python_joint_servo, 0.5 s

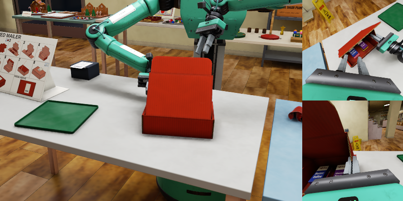R joints 46 53 -84 115 -37 -60 101, 628 -226 127, 99 7 -12, 8 -100 3, 2. L joints 102 23 -101 120 56 -70 55, 551 -34 280, 58 -26 -77, -69 -66 -30, 31. Torso joints 677. Base. Camera 1733 -21 567, -91 -16 -39, -18 98 0
right.servo_j([0.801, 0.922, -1.459, 2.004, -0.645, -1.054, 1.763])
right.gripper.move(0.002)
left.servo_j([1.772, 0.394, -1.760, 2.086, 0.977, -1.217, 0.952])
left.gripper.move(0.031)
torso.move(0.677)
base.move(0.000, 0.000, 0.000)

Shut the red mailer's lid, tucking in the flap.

right.servo_j([0.803, 0.923, -1.459, 2.005, -0.632, -1.056, 1.757])
right.gripper.move(0.000)
left.servo_j([1.801, 0.079, -1.684, 1.373, 1.701, -1.369, -0.094])
left.gripper.move(0.060)
